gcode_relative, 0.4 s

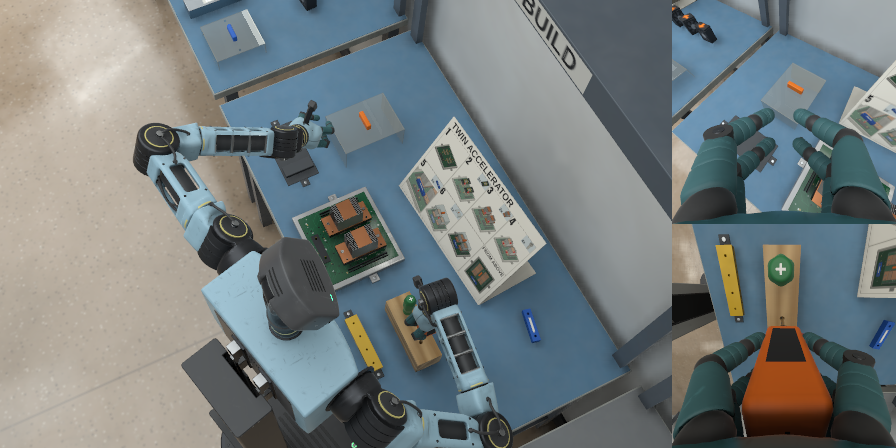R 369 -108 1074, 1 0 -100, 96 -27 1, 35, tips 19 -25 130, 19 26 131, -19 23 130, -19 -24 131. L 498 458 1136, 67 23 -71, 33 -94 1, 19, tips 19 17 131, 19 -18 131, -19 -17 131, -19 18 131. Base. Camera -147 -396 2907, 26 32 -91, 77 -64 -1

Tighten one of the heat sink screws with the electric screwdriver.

T1 G91 G1 X50.4 Y-57.5 Z36.2 A0.3 B0.2 C-1.5 S19.7
T1 M100 (thumb) -0.5 1.5 -1.0
T1 M100 (index) 0.0 -1.5 -2.0
T1 M100 (middle) 0.0 -1.7 -2.0
T1 M100 (ring) 0.0 1.5 -2.0
T2 G91 G1 X0.0 Y0.0 Z0.0 A0.0 B0.0 C0.0 S18.9
